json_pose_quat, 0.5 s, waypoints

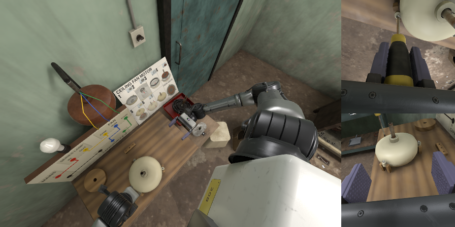R 278 -254 1002, 26 96 -9, 97 -26 0, 92. L 288 118 1025, 1 0 -100, -10 -100 0, 29. Base. Camera 193 -52 1675, 23 -37 -90, -85 -53 0
{"right": {"position": [0.278, -0.254, 1.002], "rotation": [0.410, -0.587, -0.448, -0.536], "gripper": 0.092}, "left": {"position": [0.288, 0.118, 1.025], "rotation": [0.000, 0.999, -0.050, 0.003], "gripper": 0.029}, "base": [0.000, 0.000, 0.000]}

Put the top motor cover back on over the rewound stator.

{"right": {"position": [0.277, -0.254, 1.002]}, "left": {"position": [0.288, 0.118, 1.016], "rotation": [-0.001, 0.997, -0.073, 0.000], "gripper": 0.000}}
